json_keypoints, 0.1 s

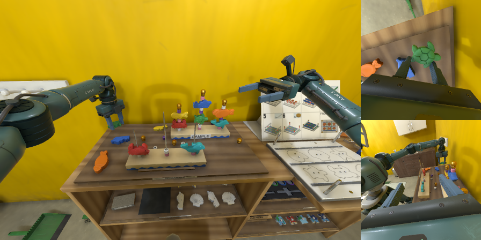R 510 -271 272, -14 98 -15, 99 14 0, 91. L 647 291 73, 0 0 -100, 88 -47 0, 48. Base. Camera 119 -4 409, 86 -4 -52, -5 -100 0
{"right": {"points": [527.0, -387.9, 290.3, 455.2, -278.5, 271.6, 565.2, -262.6, 272.0]}, "left": {"points": [646.4, 291.5, 192.9, 677.0, 274.8, 73.1, 616.7, 307.3, 72.8]}, "base": [0.0, 0.0, 0.000]}

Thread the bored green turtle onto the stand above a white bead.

{"right": {"points": [527.0, -388.1, 290.3, 455.1, -278.6, 271.6, 565.2, -262.8, 271.9]}, "left": {"points": [648.2, 289.6, 191.0, 680.8, 282.6, 71.1, 616.7, 296.0, 70.8]}}
